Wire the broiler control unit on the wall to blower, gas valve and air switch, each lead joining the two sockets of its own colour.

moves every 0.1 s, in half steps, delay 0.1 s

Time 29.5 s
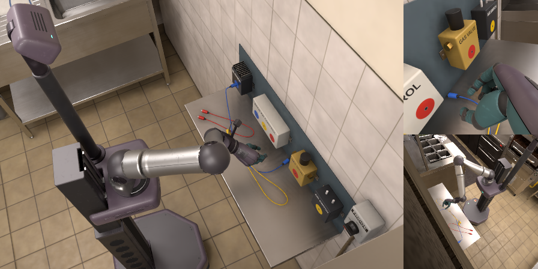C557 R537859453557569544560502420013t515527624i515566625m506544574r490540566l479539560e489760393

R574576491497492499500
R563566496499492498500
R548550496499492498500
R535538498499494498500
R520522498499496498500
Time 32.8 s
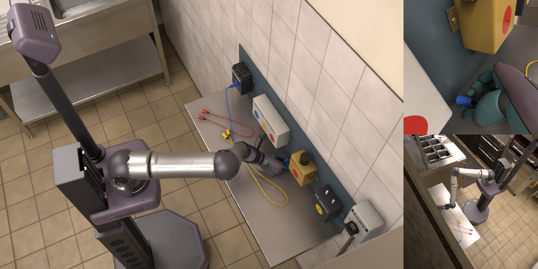C557 R559884456555571544562500422008t515530624i516563625m506544574r490540566l479539560e495781401

hold
Rt500501500i500499500
Rt500508497i501492497m500500499r500501499l500500499
Rt501517494i503483493m500500497r500500497l500500497
Rt501514496i502486495l501500497
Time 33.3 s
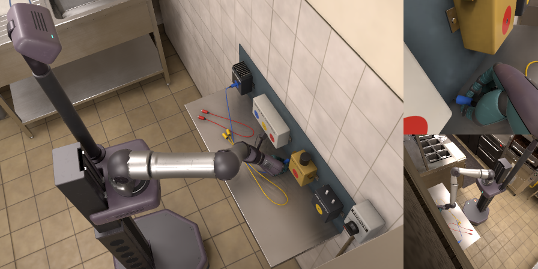C557 R559884456555571544562500422004t515533624i516559625m506544573r490540566l479539559e495781401

Rt501510497i502490497m500500497r500500497
R496494498m500500497r500500497l501501498
R491488497500502500500m500500497r500500497l500500498
R484478494500504500500m500500497r500500497l500500498
R474468491500506500500m500500497r500500497l500500498
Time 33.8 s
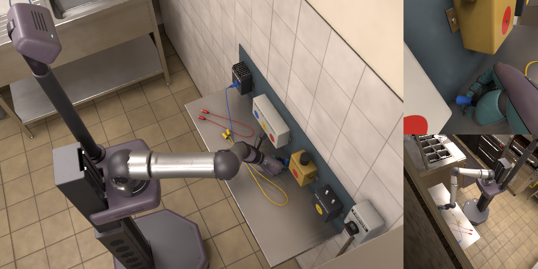C557 R559883456555571544562500422003t515534624i516559625m506544569r491540561l479540555e495781401

R460462488500508500500
R447458486500508500500m500500497r499501498l500501498
R427458485501508502500
R413456487501508502500m500500497r500501498l500501498
R402456502500508500500t501512496i501487495m500501498r500501498e493468497
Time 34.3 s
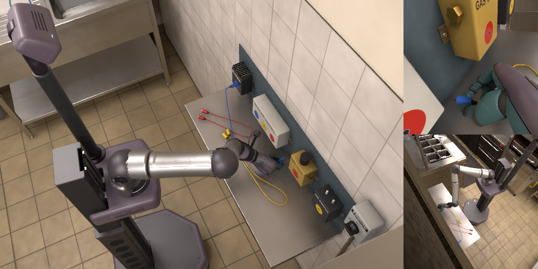C557 R551876454557571541558500419003t515534624i517559625m506544565r490540558l479541552e493774399

R401454525498508501500t502514495i502485494l500501499
R407456552498508501500t502517494i503482493r500502499
R417458574498510501500t503519493i504481492
R426464590500510500500t503522492i504478491
R433466600500508500500t503522491i502477489r499501500
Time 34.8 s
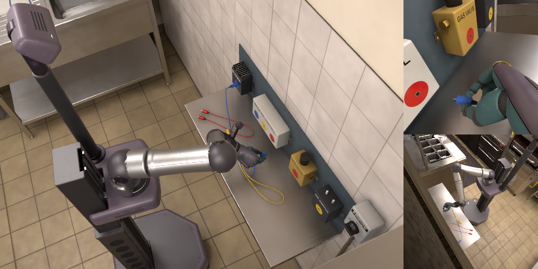C557 R531866461559572537553500415003t515534623i518559625m506545563r490543556l478542551e493768406

R438466604500508500500t503516495i503484494e500512585
R440466604500508500500t502509498i502491497e497516587
R444468602500508500500
R447468600501508502500
R457472593501508502500t502510497
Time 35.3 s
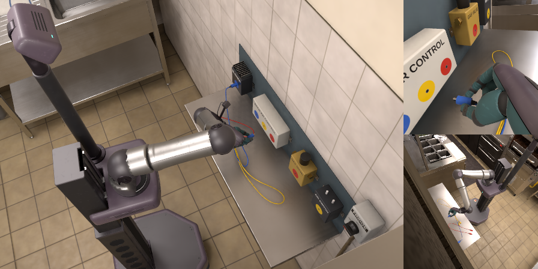C557 R520861479561572533548500412004t516533624i517559625m506545563r490543556l478542551e492771421

R468474588501508502500
R487482572500508500500
R509488555498508501500
R523496537498508501500
R529498521500506500500
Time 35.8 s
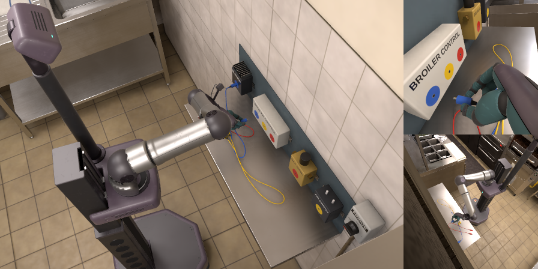C557 R515856496562572530543500410004t516533624i517559625m506545563r490543556l478542551e489773435

R522500511
hold
hold
hold
hold
